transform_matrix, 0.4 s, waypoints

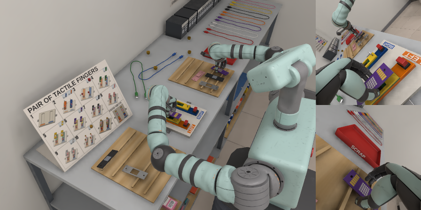R 451 -630 881, 0 -2 -100, -21 -98 2, 41, tips 13 13 104, 17 66 105, 4 67 105. L 512 -135 917, -1 -1 -100, 1 100 -1, 29, tips 12 -19 104, 18 -60 105, 3 -61 105. Base. Camera 99 737 1847, 35 -64 -68, -87 -49 1
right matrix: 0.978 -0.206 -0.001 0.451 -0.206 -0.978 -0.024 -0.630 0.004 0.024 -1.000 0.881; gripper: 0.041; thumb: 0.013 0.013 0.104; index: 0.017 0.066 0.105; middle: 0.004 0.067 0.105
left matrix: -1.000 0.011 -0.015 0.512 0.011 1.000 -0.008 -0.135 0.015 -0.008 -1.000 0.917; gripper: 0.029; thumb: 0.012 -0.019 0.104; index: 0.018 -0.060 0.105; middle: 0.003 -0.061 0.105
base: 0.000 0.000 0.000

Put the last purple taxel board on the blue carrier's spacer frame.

right matrix: 0.978 -0.207 -0.001 0.451 -0.206 -0.978 -0.024 -0.631 0.005 0.024 -1.000 0.876; middle: 0.004 0.066 0.105
left matrix: -1.000 0.011 -0.015 0.511 0.011 1.000 -0.008 -0.135 0.015 -0.009 -1.000 0.916; gripper: 0.014; thumb: 0.014 -0.033 0.101; index: 0.017 -0.050 0.103; middle: 0.003 -0.057 0.104
